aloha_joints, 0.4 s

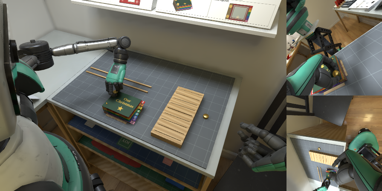R joints 60 66 -52 105 -69 67 -51, 500 -152 237, 18 97 -13, 1 -13 -99, 6, tips 15 32 124, 15 63 126, 7 44 74, -10 40 66, -21 39 60. L joints 56 65 -58 86 103 -109 -130, 380 362 69, 0 -1 -100, 87 49 -1, 16, tips 15 -32 124, 24 -62 125, 6 -63 125, -9 -41 57, -21 -41 51. Torso joints 283. Base. Camera 142 -237 667, 38 59 -71, 81 -59 -6
[0.973, 1.129, -1.017, 1.505, 1.800, -1.907, -2.262, 0.16, 0.015, -0.032, 0.124, 0.024, -0.062, 0.125, 0.006, -0.063, 0.125, -0.009, -0.041, 0.057, -0.021, -0.041, 0.051, 1.055, 1.152, -0.906, 1.826, -1.196, 1.169, -0.898, 0.06, 0.015, 0.032, 0.124, 0.015, 0.063, 0.126, 0.007, 0.044, 0.074, -0.010, 0.040, 0.066, -0.021, 0.039, 0.060, 0.283, 0.000, 0.000, 0.000]

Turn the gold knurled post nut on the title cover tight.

[1.020, 1.140, -1.082, 1.507, 1.813, -1.887, -2.256, 0.21, 0.014, -0.029, 0.125, 0.024, -0.066, 0.126, 0.006, -0.066, 0.125, -0.009, -0.041, 0.058, -0.021, -0.040, 0.053, 1.056, 1.152, -0.906, 1.826, -1.196, 1.169, -0.898, 0.07, 0.015, 0.032, 0.124, 0.015, 0.062, 0.125, 0.007, 0.044, 0.074, -0.010, 0.040, 0.065, -0.021, 0.039, 0.060, 0.284, 0.000, 0.000, 0.000]
